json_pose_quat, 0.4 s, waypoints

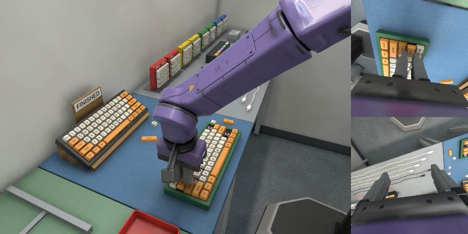R 353 -58 1146, 0 0 -100, 0 100 0, 94. L 406 514 867, 2 -18 -98, 99 13 0, 14. Camera 196 877 1320, 45 -69 -56, -84 -54 0
{"right": {"position": [0.353, -0.058, 1.146], "rotation": [0.000, 0.000, 1.000, 0.001], "gripper": 0.094}, "left": {"position": [0.406, 0.514, 0.867], "rotation": [0.067, 0.658, 0.748, -0.059], "gripper": 0.014}}

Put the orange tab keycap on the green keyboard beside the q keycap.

{"right": {"rotation": [0.000, 0.001, 1.000, 0.001]}, "left": {"position": [0.406, 0.515, 0.864], "rotation": [0.067, 0.659, 0.747, -0.058], "gripper": 0.011}}
